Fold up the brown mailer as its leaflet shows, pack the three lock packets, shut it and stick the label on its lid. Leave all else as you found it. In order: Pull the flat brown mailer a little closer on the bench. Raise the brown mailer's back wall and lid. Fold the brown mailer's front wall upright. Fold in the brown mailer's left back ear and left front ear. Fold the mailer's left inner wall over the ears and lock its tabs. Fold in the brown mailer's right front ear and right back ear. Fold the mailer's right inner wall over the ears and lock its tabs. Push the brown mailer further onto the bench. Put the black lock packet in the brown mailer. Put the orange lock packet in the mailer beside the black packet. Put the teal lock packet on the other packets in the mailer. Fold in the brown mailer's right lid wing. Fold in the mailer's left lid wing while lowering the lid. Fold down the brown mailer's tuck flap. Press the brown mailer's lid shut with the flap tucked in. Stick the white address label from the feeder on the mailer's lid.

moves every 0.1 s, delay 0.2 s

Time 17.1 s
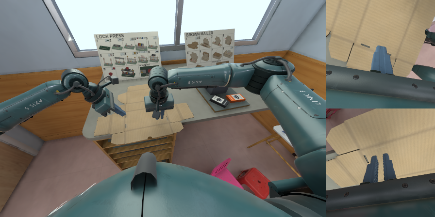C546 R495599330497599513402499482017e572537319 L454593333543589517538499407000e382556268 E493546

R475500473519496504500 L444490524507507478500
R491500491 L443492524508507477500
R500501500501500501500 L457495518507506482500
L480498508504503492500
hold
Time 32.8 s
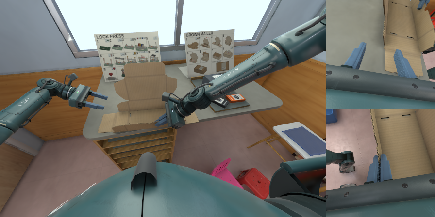C546 R493597321430572503487483598003e584505308 L428594350586550511512500401061e386565270 E493546

Re503507502
hold
Re504508502
Re505509502
Re505510502
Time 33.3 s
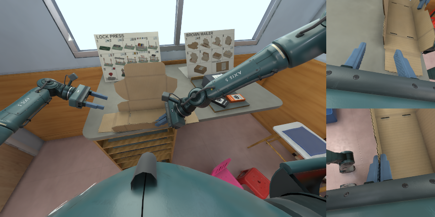C546 R493597321431572504487483598003e585506308 L428594350586550511512500401061e386565270 E493546

Re506511502
Re508513502
Re510516502
R500506498e514519502
R500506499497500499500e519529502 L499500500500500500515
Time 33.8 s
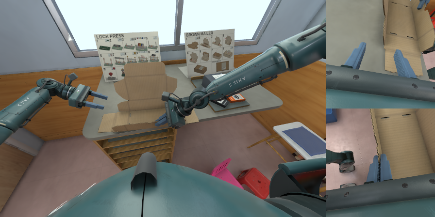C546 R493597321431572503487483598003e588509308 L428593350586550511512500401061e386565270 E493546

R500506502489500498500e524547502 L498498495500499502500
R500506504483500498500e517549503 L498495490499499504527
R500506502487500499500 L498494487499500504500
L498493486499500503527
L499493486500500503500
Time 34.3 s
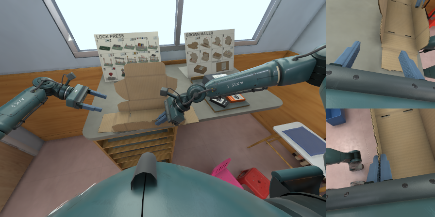C546 R493597323433574492487498599003e596524309 L428592347584553511513500401088e384564267 E493546

L500493487500500503500
L500496491
L500499497
hold
hold
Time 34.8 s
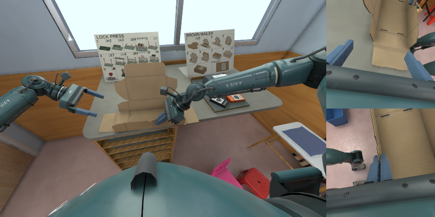C546 R493597323433574492487499599003e597526309 L427589341581557511513500401110e379562260 E493546

hold
R500506498 L508517502500506502500
L516533503500514505500
R500505498 L521530503500519506500
L522518501500522505500
L521508497500520505500
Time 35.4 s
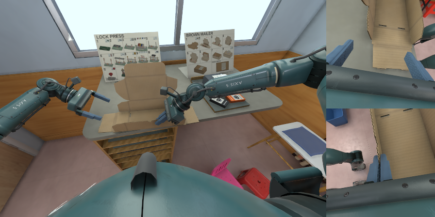C546 R493597323433574492487499599003e597526309 L432598342580561500500500400110e382564265 E493546

L519503491501515505500
L515500478501506504500
L513500467501498503500
L514500469501491503500
L517500478500486504500
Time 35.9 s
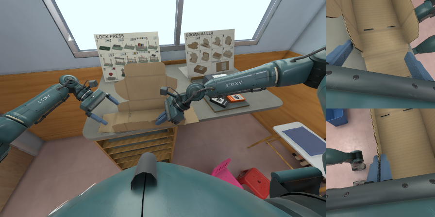C546 R493597323433574491487499599003e597526309 L442601335572567481475500403110e389565274 E493546

L517500490500479503500
L514500500500475502484
L508500510499478502500
L503500517499483503469
L502500515499487505500
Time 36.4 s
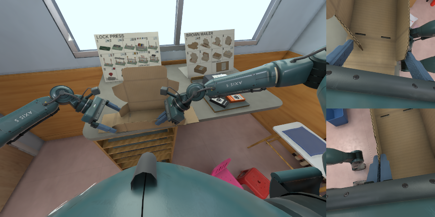C546 R493597323433574491486499599003e597526309 L450601329570572507509500400105e379564258 E493546

L503500509498489507490
L505500505497490511490e502491511
L509501503496491513471e505491516
L514501504497493511500
L519502504497496507484
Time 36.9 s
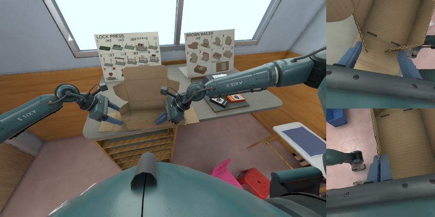C546 R493597323433574492488499599003e597526309 L451601334555581519532500405072e379561261 E493546

L524504504498499504500
L525506504499500501517
L521505504500500500500
L514504505500500500524
L509503505
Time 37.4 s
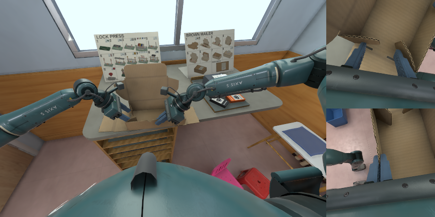C546 R493597323433574492488500599003e597526309 L462602336546587519537500407065e385562271 E493546

L506502504500500500509
hold
L502501501500501500497
hold
L501500500
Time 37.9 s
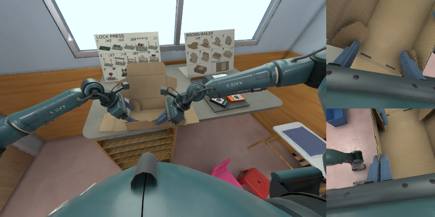C546 R493597323433574492488499599003e597526309 L466603338546587519537500407086e388563274 E493546

hold
L499500499500500499490
L496499498500500499490
L492498496500500500490
L487496496500500500480
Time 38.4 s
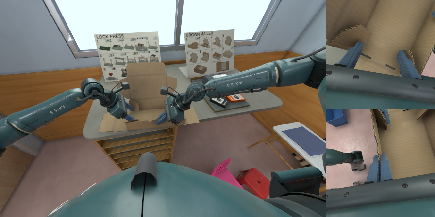C546 R493597323433574492488499599003e597526309 L465603338547586519537500407073e388563274 E493546

L484494496500501499470
L479493496501505496500
L474492495502510491490
L469492496503512487500
L467491498504512485512
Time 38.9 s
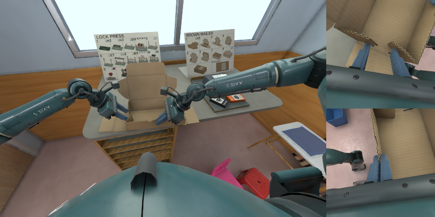C546 R493597323433574492487499599003e597526309 L457600335551584517532500405041e383561268 E493546

L466490500504510484500
L465490502503509485516
L468493504502508488500
L471496505501506490517
L474498507501505491500
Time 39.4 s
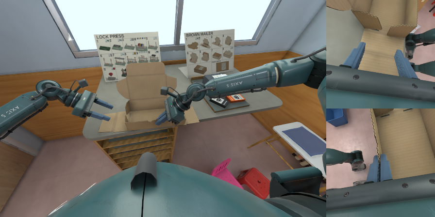C546 R493597323433574492487500599003e597526309 L438595334575566510513500401067e377562257 E493546

L476500509501505492518
L478502511500505494500
L479503512500505495521
L481506514500504496500
L485508514500503497500
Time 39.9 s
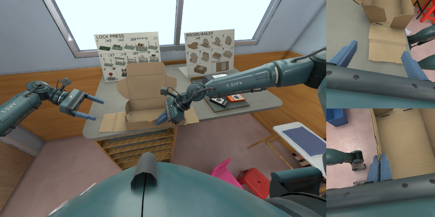C546 R493597323433574492487500599003e597526309 L425594339584554503504500400099e380564261 E493546

L491505509500502498500
L497502503
hold
hold
R503497498497499513500 L500505500500500499500
R507491498495499523500 L503509500500500497500
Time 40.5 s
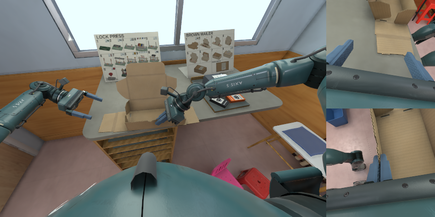C546 R493597323433574492487500599003e597526309 L419597343587550499499500400110e386564270 E493546

R508494500497500519500 L512512502500499495500
L520513504500499494500
R499502500499500503500 L527511505499500495500
R498504499499500499500 L532505506497499496500
R494510499501500490500 L530490506490497496500
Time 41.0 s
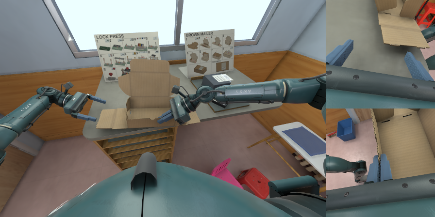C546 R496594323419558489486500599003e607539303 L424601344590544500500500400110e388568271 E493546

R491515498502500481500 L525478506482495496500
R494511499502500485500 L526476505481495495500
L529481504484497495500
L534486504487498494500
L535490504489498493494
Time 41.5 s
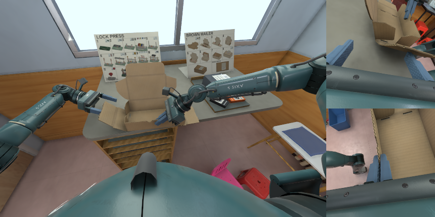C546 R493597322430571491487500599003e599529309 L439596347593536497505479402110e392570274 E493546

L531494501492497493500e505506502
L525496500495496494481
L517497497497494496500
L511497494499492497480
L508498491500491498500
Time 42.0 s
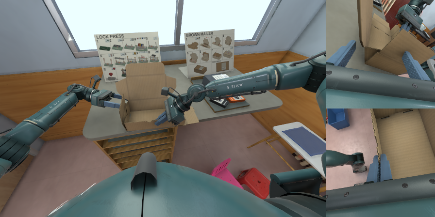C546 R493597322430571491487500599003e598529309 L456591348597524496506461408095e395572276 E493546

L509500491502490499493
R500505500 L512505493509487503500
L513510495516484507500
L510513496515485513500
L506514499511486518503
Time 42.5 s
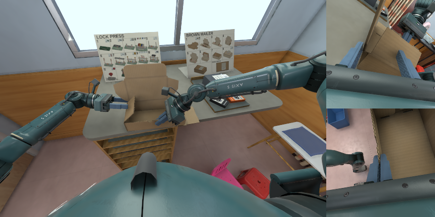C546 R493597322431572491487500599003e598528309 L461590345596522516523465409072e388575264 E493546

L503514501505485520500
L501512501500484520500
L497509501498483516497e487466505
L494507500497483512500
L492507499496482510494
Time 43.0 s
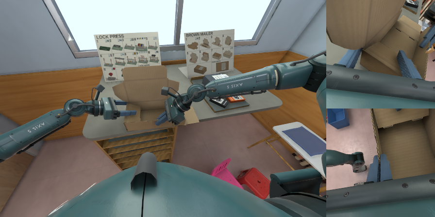C546 R493597323431572491487500599003e598528309 L464596344577545546555492417075e379567257 E493546

R500505500500500498500 L491507499494479510500
L490507499492477510494
L490506501491475508500
L492505502491475507491
L494505502491475505500
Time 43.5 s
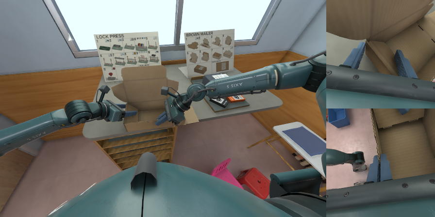C546 R493597322431572490486500599003e598528309 L461598343546562563581499441062e379562259 E493546

L494504502491474503490
L495504502490475502500
L497505503489476502484
L500507505488476502500e528503530
L501507506490478501480
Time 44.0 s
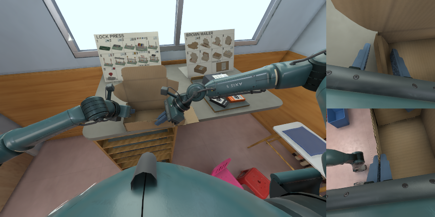C546 R493597322431572491486500599003e598528309 L458600343511575565599499484044e388569270 E493546

L499505505494487500500
L498505502
L498505502499500501500
R501505500 L498505501499500502490
L498504501499500502490
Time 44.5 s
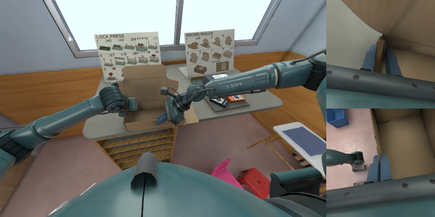C546 R493597323432572491487500599003e597528309 L458601345494583555599498514020e397570280 E493546

L498503500499501502491
L498502500499501502491
L499501499499501502492
L500500498499501501495
L500499498499501500495
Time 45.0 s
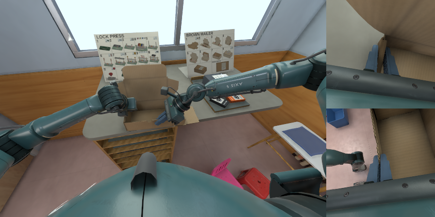C546 R493597323432572491487500599003e598527309 L457601345493584554599499514010e397569280 E493546

L501498497
L501497497
hold
hold
L501502500499501499507
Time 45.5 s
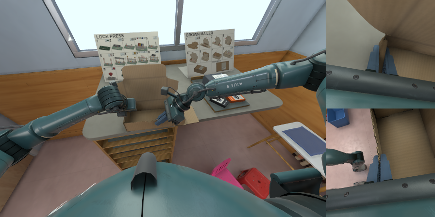C546 R493597322432572490486500599003e598528309 L457600344492584554599501515008e397569280 E493546

L501506501
L501509501
L501513502
L501518503
L501521503499501500507
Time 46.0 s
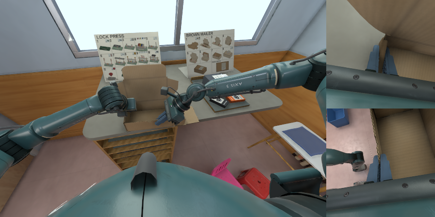C546 R493597323432573491486500599003e597528309 L457601345492584554599500514009e397569280 E493546

hold
L501514502
hold
hold
hold
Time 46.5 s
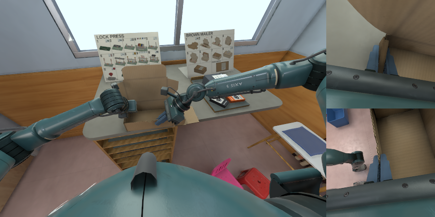C546 R493597323432573491486500599003e597528310 L457603345491583555599501514010e397571280 E493546

hold
hold
hold
R501504501499500499514 L501509501499501499490
R503503501500499499521
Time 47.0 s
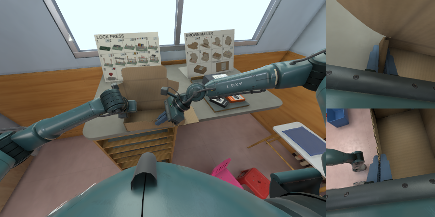C546 R493597323432573491486500599003e597528310 L457604345491583555599501514010e397571279 E493546

R504499501 L501508501
R507498502500499500500 L501507501
R520500504
R536501506
R550500507e539508470
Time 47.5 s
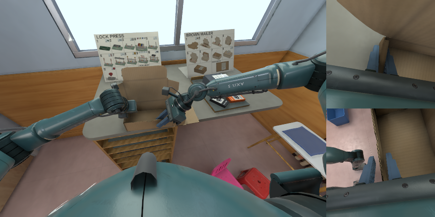C546 R495597323433573490485500599024e599528308 L457604345492583555599500514009e397571279 E493546

R556501508500500500503e538508466
R546502508500503500500e530505470
R530502508500509500515
R517504511499520500500
R510506515500529500520
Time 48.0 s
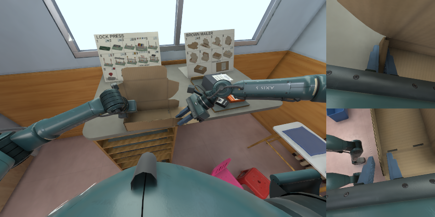C546 R519597327432573492487499599027e617532294 L457604345492583555599500514009e397571279 E493546

R506505515500525501500
R503502514501515501519
R503501513501508501500
R502501513501504502519e500507500
R502501513500502502500
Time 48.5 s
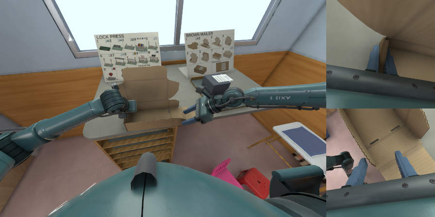C546 R525599333433572517525500597064e621530288 L457604345492583555599500514009e397571279 E493546

R501501514500501502519
R498500516501500503500
R497500517501500503518
R495501519501496504500
R491501520501491505500
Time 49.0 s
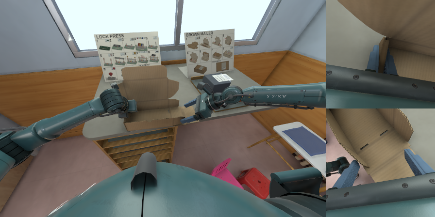C546 R525599340431569521528500596098e621533289 L457603345492583555599500514009e397571279 E493546

R487502516501482505500
R484501508500473504493
R486500498500478501500
R490500492501489496480
R495500488501498490500
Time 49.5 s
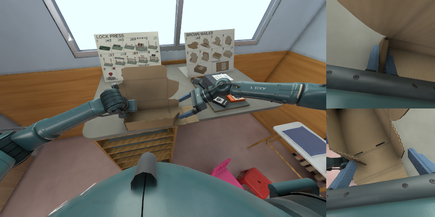C546 R520599348422563501502501600107e614542297 L457603345492583555599500514009e397571279 E493546

R498500486501503486478
R497500489501507486500
R495500496500509488481
R492500499499509487500e483473512
R489501500499508486486e475470516
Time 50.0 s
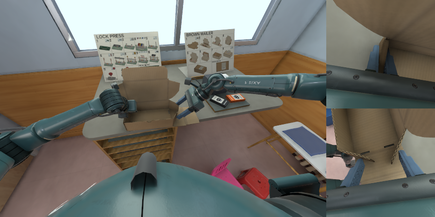C546 R517599342435576499497499600073e611535300 L457603345493583555599500513009e397570279 E493546

R482502500500506490500
R475505499500503496508
R474506499
R478505499500500500523
R483504499
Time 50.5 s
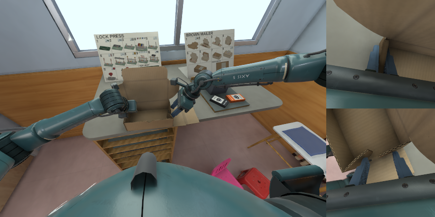C546 R509600341450587505510500600054e599524307 L457604345493583555599500513009e397571279 E493546

R488503501500499500513
R492502501
hold
R498501501
R499501501500500500490
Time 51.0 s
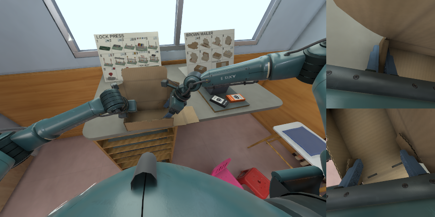C546 R501601341451587505509500600080e592524311 L457604345492583555599500514009e397571279 E493546

R503500501500500500490
R508498500500500500490
R514496501500500500490
R518494501500500501476
R523493502499495506500
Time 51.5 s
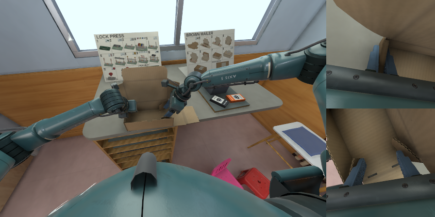C546 R503601341451587505509500600065e594524311 L457604345492583555599500514009e397571279 E493546

R528492503499488511493
R531490505500487513500
R530486506500488513512
R529482508499490511500
R529479510499492509515
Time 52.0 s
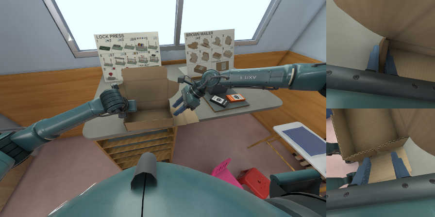C546 R516596342439579498497500600044e608532302 L457604345492583555599500514009e397571279 E493546

R526481511499493507500
R523485512498494506516
R521489513498494505500
R519492514499495505518
R516494515499495504500e494501507
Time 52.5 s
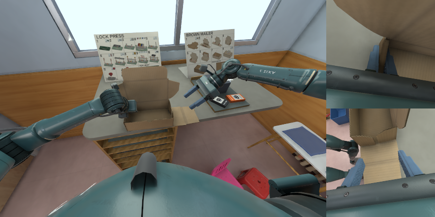C546 R531586348428568487482500598077e615537296 L457604345492583555599500514009e397571279 E493546

R515496517498496503521e491500510
R513497518498496502500e488500512
R511499518498497502500
R506499513499498501500
hold
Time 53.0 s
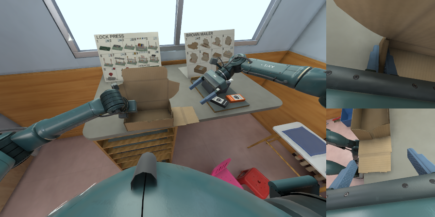C546 R540583356425562478473501596110e611538300 L457604345492583555599500514009e397571279 E493546

hold
hold
hold
hold
R501501501
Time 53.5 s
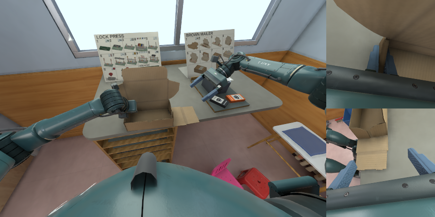C546 R541582359425561476471502596110e608538302 L457604345492583555599500514009e397571279 E493546

R500501502
R500501502
hold
hold
hold
Re500506499
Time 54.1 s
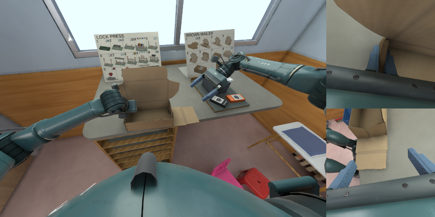C546 R542582360425561477471502596110e608538302 L457604345492583555599500514009e397571279 E493546

Re501512499
R500501501e501514498
Re500515499
Re499516499
Re498516500
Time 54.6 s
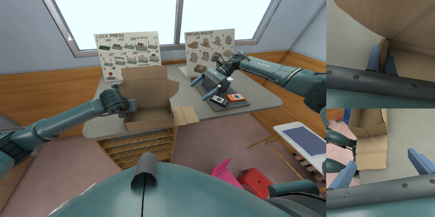C546 R542582360425561477471502596110e609542302 L457603345492583555599500514009e397571279 E493546

Re498515499
Re497517499
Re496518499
Re496514500
hold
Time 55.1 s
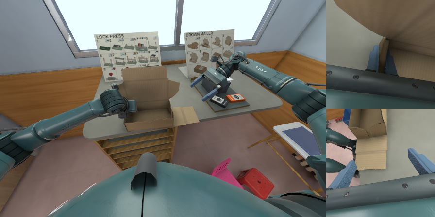C546 R542582360424561477471502596110e608551301 L457604345492583555599500514009e397571279 E493546

hold
hold
R500502500 L498507500500500485500
R501505499499501501500 L496507500502500472500
R499508498499501502500 L495507499501501476500
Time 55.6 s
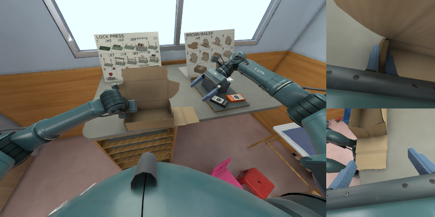C546 R542582360424561476471502596110e607554301 L457604345494583556599498514009e397571279 E493546

R495511498499500503500 L497507499500500487500
R483516498499500505500 L498507499
R471517497498501505500
R468508496493503504500 L500507499497500507500
R471497496488506503500 L501507499496500515500
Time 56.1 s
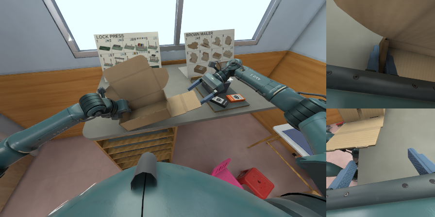C546 R537588358421556476472502596110e606558300 L456604345520578559594467512009e388573267 E493546

R471492496483507504500 L501507499496500517500
R469493495480506505500 L501507499496500515500
R466497494481505508500 L501507499497500512500
R464502493484504510495 L500507499497500510500
R468505494488504510500 L500507499497500507500
